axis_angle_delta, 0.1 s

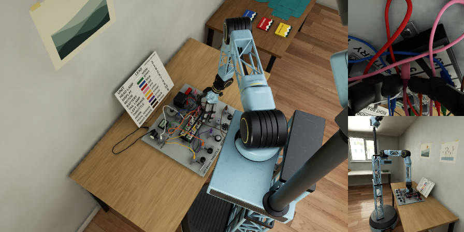R 392 -445 70, 35 36 -87, -72 70 -1, 5, tips 0 -16 158, 30 97 175, 0 13 161, -30 98 175. Base. Camera 168 583 1657, 19 -49 -85, -93 -38 0

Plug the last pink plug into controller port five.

position: -0.2 -0.1 -0.9; gripper: 0.0; thumb: 0.0 1.7 -1.1; index: 0.0 -0.2 0.1; middle: 0.0 -2.7 -1.8; ring: 0.0 -0.2 0.1
base: 0.0 0.0 0.0
